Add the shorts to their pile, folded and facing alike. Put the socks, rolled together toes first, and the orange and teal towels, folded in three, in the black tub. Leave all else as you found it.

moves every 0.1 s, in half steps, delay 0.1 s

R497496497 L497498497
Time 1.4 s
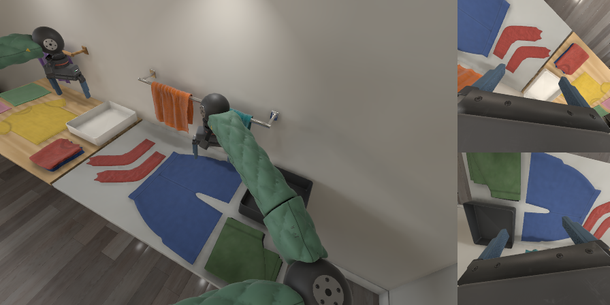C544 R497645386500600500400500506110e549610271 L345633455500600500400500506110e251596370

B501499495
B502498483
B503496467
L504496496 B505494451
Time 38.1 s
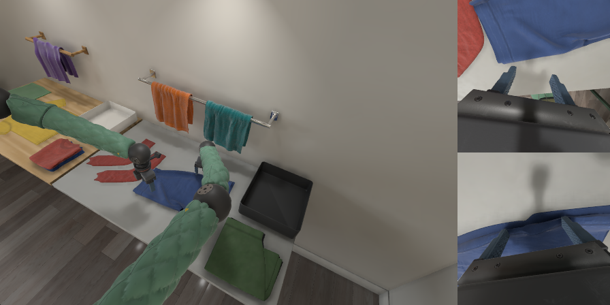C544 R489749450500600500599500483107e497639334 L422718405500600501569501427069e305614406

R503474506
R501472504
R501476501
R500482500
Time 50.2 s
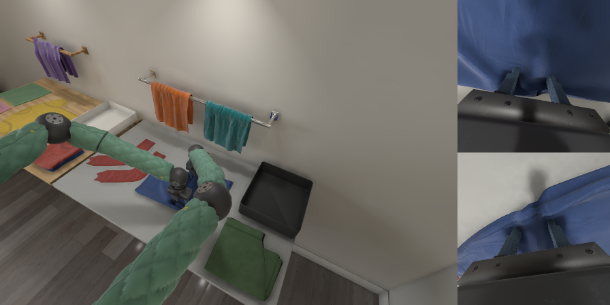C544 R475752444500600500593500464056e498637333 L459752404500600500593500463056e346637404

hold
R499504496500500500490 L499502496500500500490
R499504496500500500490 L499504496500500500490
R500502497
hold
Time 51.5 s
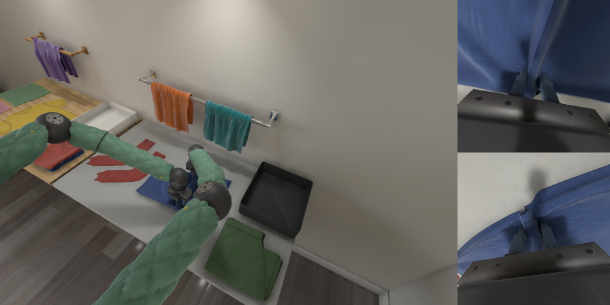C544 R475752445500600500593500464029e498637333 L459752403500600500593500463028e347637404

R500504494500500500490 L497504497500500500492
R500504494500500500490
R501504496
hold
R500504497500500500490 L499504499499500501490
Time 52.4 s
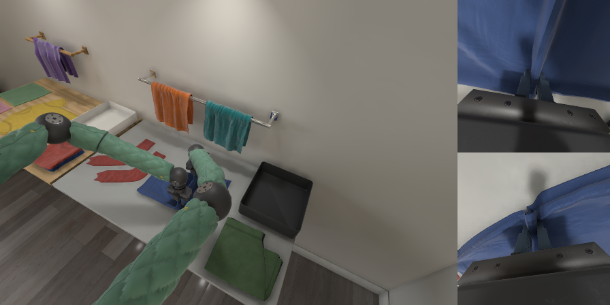C544 R475752445500600500593500464015e498637333 L459752404500600499593500463014e346637404

R501504496500502500493 L499506496500500500493
R500504497500500500494 L499504496500500500494
R499504496500500500494 L499504496500500500494
R499506496500500500494 L500506497500500500494
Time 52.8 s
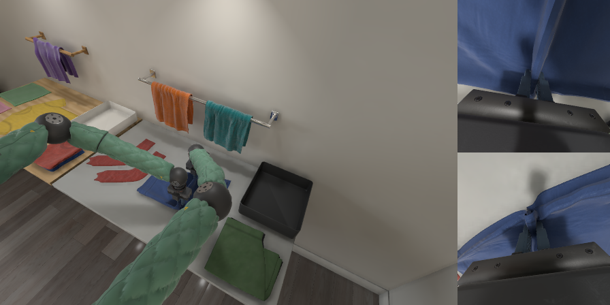C544 R475751445500600500593500463012e498636333 L458752404500600500593500463013e346637404

L501504496500500500495
L500504494500500500495
L499504496500502500495
L499504496
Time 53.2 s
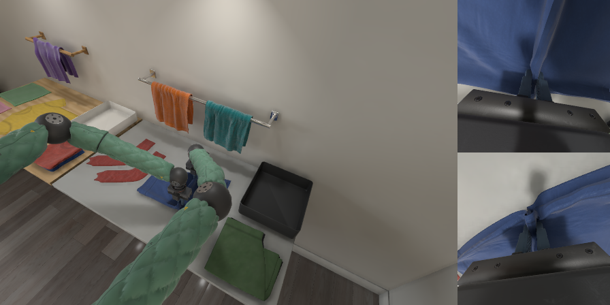C544 R475751445500600500593500463012e498636333 L459752404500600500593500463010e346637404

L499504496500500500500
hold
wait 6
R501496496 L500496494
R501486496 L500484494
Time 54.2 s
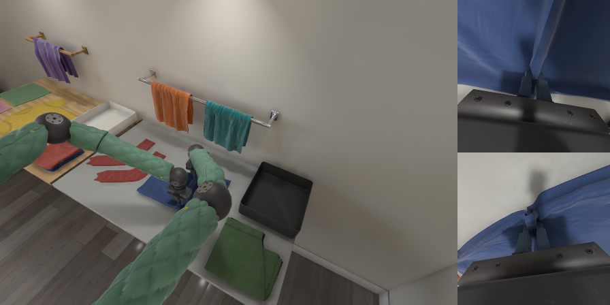C544 R475751445500600500593500463012e498636333 L459752404500600500593500463010e346637404

R500470497 L499468496
R499452496 L499452496
R499436496 L499440496
R499430496 L499434496
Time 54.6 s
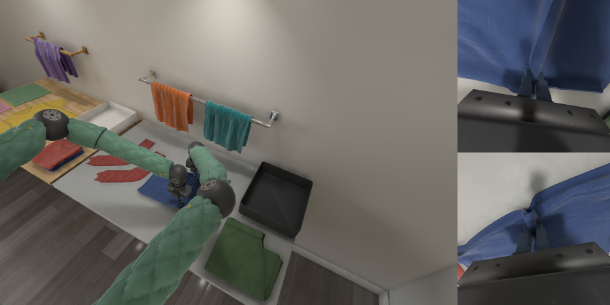C544 R475745444500600500593500463011e500632332 L459745404500600500593500463010e345634405

R500430497 L499432499e506472500
R501430499 L500430497e503472500
R500432497 L501432496
R500432497 L500432497
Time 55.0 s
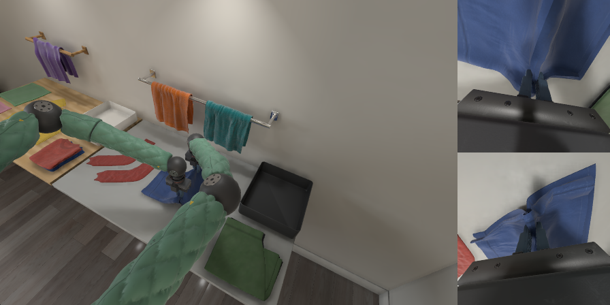C544 R475731444500600500593500463011e503623331 L459732403500600500593500463010e343626405

R499432496 L499432496
R499432493 L499434493
R499432493 L499432493
R500430492 L499432493
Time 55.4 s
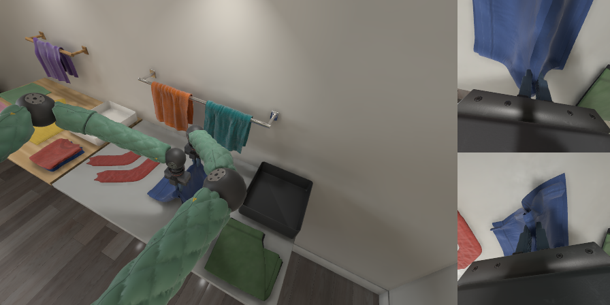C544 R475718444500600500593500463011e505615329 L459719403500600500593500463010e340619406

R499432490e490480504 L499432490e504474499
R499432490 L499434487
R497434489 L499432487
R499432487 L497434486
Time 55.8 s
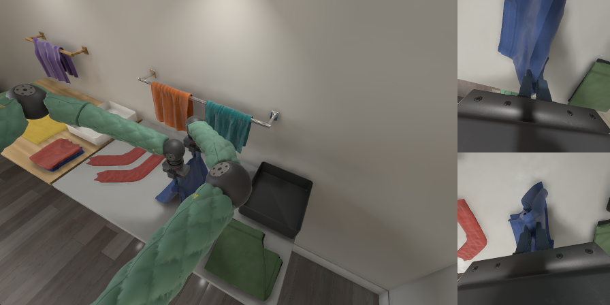C544 R475706442500600500593500463011e507606326 L458707402500600500593500463010e338611405

R499432487 L497432486
R499430487 L497434486
R497434486 L497432486
R497432486 L499432484
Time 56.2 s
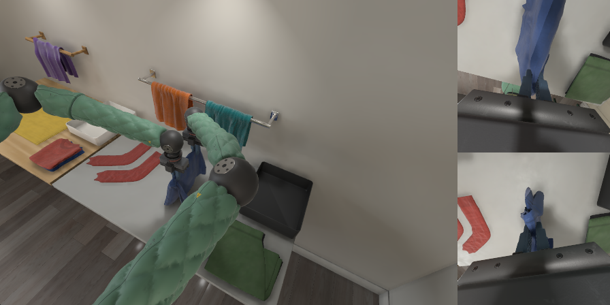C544 R475691440500600500593500463011e509598323 L458692399500600500593500463010e336604405

R497440486 L499440484e509478495
R499444487 L497446486
R499460490 L497460489
R499470493 L497470491
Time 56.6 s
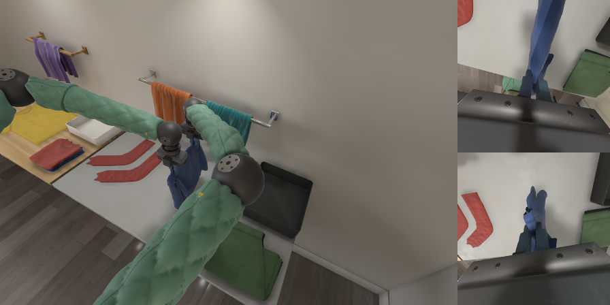C544 R474680437500600500593500463011e511592319 L458680396500600500593500463010e334597403

R499482496 L499484493
hold
hold
hold
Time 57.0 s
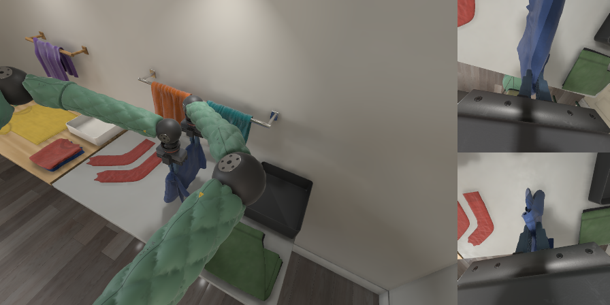C544 R474677437500600500593500463011e511590318 L458678396500600500593500463010e334595403

hold
hold
L497494497
L497494497
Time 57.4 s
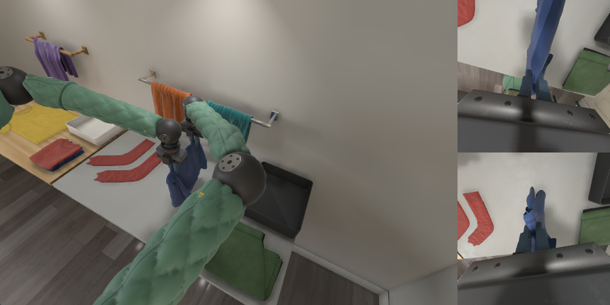C544 R474677437500600500593500463011e511590318 L458678396500600500593500463010e334595403

hold
hold
hold
hold
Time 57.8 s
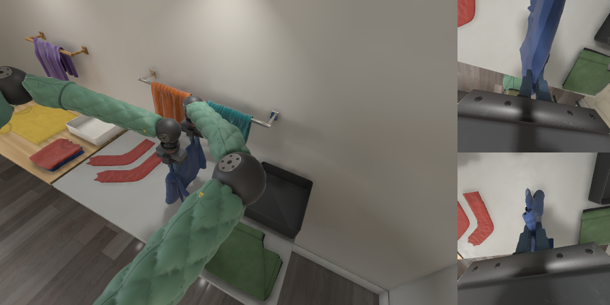C544 R474677437500600500593500463011e511590318 L457678396500600500593500463010e334595403

hold
hold
hold
R500496497
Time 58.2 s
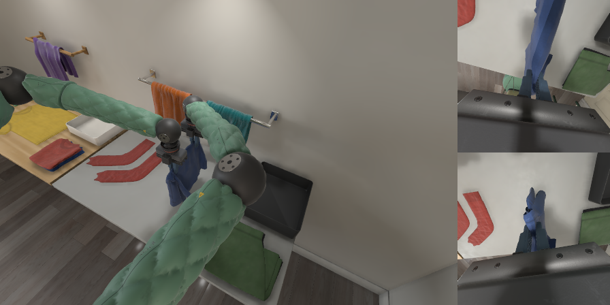C544 R474677437500600500593500463011e511590318 L458678396500600500593500463010e334595403

hold
hold
hold
hold
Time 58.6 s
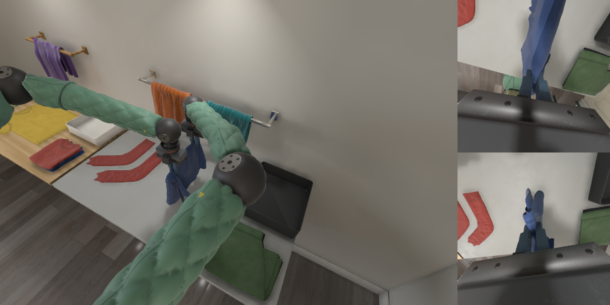C544 R474678437500600500593500463011e511590318 L457678396500600500593500463010e334595403

hold
hold
hold
hold
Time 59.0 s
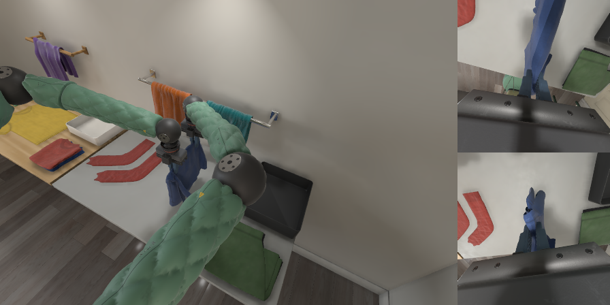C544 R474678437500600500593500463011e511590318 L457678396500600500593500463010e334595403

hold
hold
hold
hold
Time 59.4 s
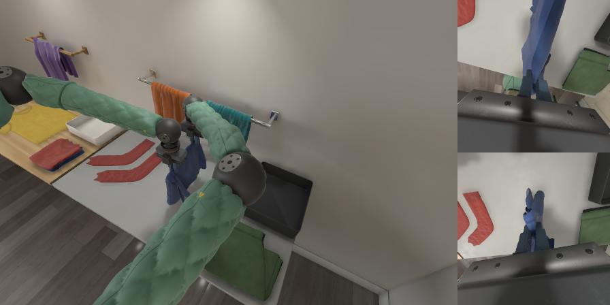C544 R474678437500600500593500463011e511590318 L457678396500600500593500463010e334595403

hold
hold
hold
hold
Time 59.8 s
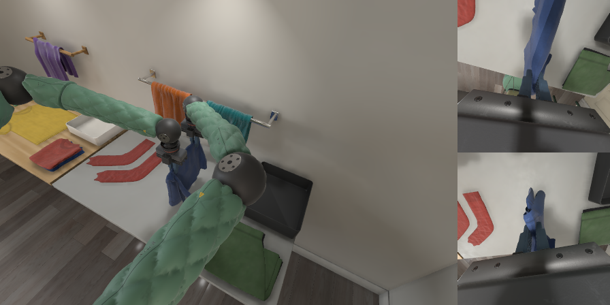C544 R474678437500600500593500463011e511590318 L457678396500600500593500463010e334595403

hold
hold
hold
hold
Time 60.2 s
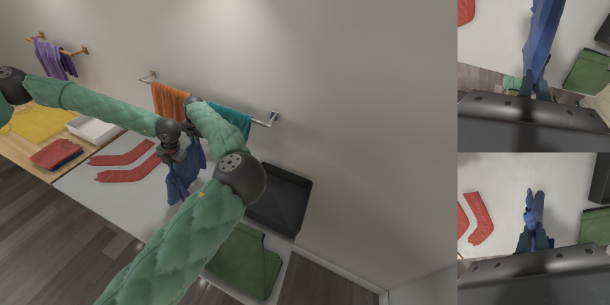C544 R474678437500600500593500463011e511590318 L457678396500600500593500463010e334595403

hold
hold
hold
hold
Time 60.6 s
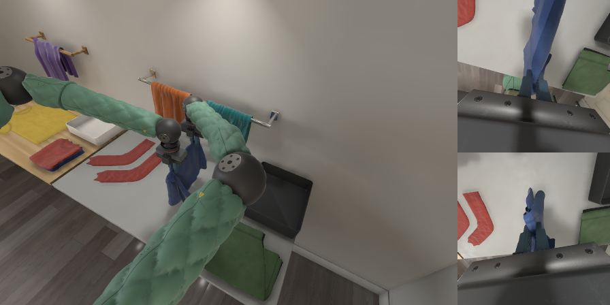C544 R474678437500600500593500463011e511590318 L457678396500600500593500463010e334595403

hold
hold
hold
hold
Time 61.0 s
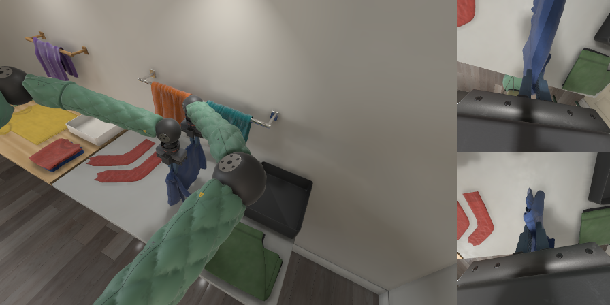C544 R474678437500600500593500463011e511590318 L457678396500600500593500463010e334595403

hold
R506492492500504500500 L500492492500504500500
R513488482500510500500e499506504 L502488487500508500500
R525484471500514500500 L503484480500514500500
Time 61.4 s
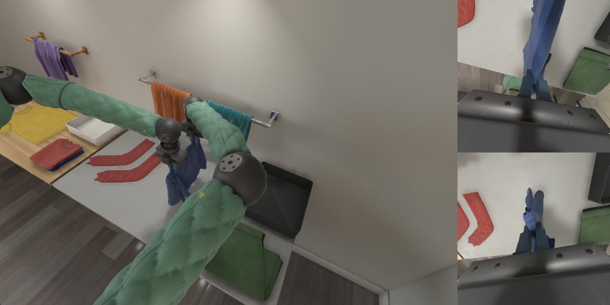C544 R475677436500600500592500461011e512590318 L458677395500600500592500461010e334595403

R533480462500518500500 L505482476500518500500
R540478456500522500500 L509478472500522500500
R546476450500526500500 L512474472500524500500
R551476449500528500500 L515474472500526500500
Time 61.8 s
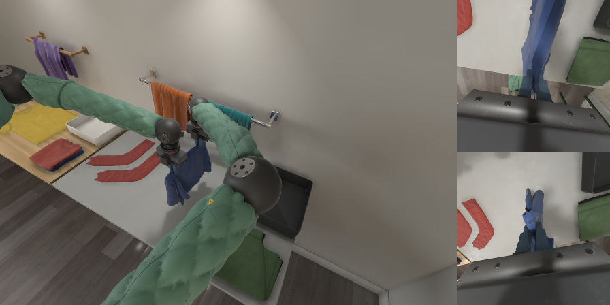C544 R482674429500600500586500449011e517585311 L459674390500600500586500449010e335594403

R549476450500528500500 L516478473500528500500
R546480450500526500500e523494472 L516480473500528500500
R548482451499526499500 L517482475500526500500
R548482451499528499500 L519482479500526500500
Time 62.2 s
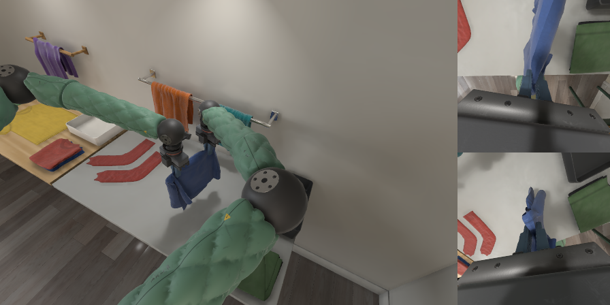C544 R493670418500600501574501433010e525580300 L463670385500600500574500433010e338593402

R549486450500528500500 L522486482500526500500
R549486450500526500500 L524488482500526500500
R549488450500526500500 L526490484500526500500
R548490449500526500500 L527490485500526500500
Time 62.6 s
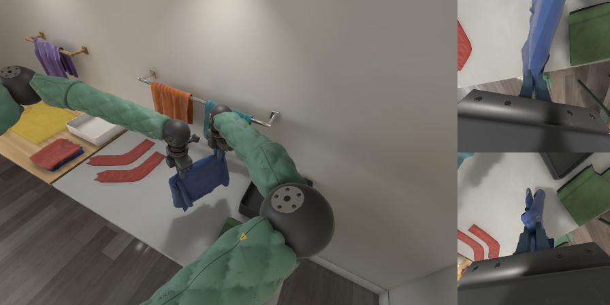C544 R504668408500600500560500420010e532577290 L468668382500600500560500420007e344593401

R548492449500526500500e529518467 L529492486500526500500
R548492446499526499500e535532464 L533492488500526500500
R551490446499526499500 L534492489500526500500
R551492446500528500500 L536492488500526500500
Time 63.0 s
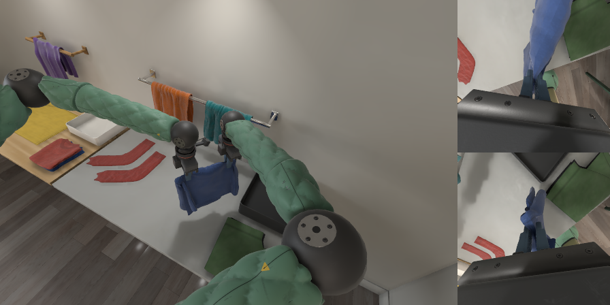C544 R514667398500600500544500410010e539578278 L475667379499600500544500410006e350594400

R548490449500526500500 L536492491500526500500e548514490
R548492449500526500500e523518464 L538492491500526497500e550514488
R551492449499526499500e530538462 L541492491500528497500
R553494449499528499500e529542464 L543494490500528500500
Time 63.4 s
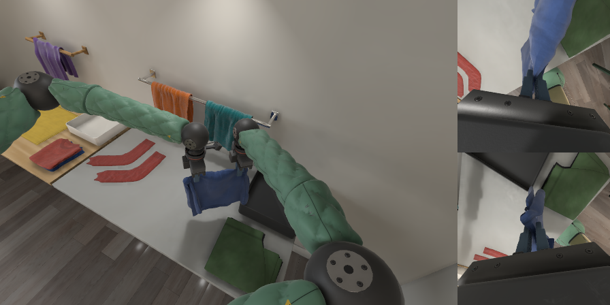C544 R525666387500600501526501403010e545579266 L484666377500600500527500404006e358595398

R553494452500526500500e522528465 L545494492500526500500
R553492457500526500500 L545496492500526500500
R553492460500526500500 L544494494501526499500
R554494461500526500500 L547496491501526499500
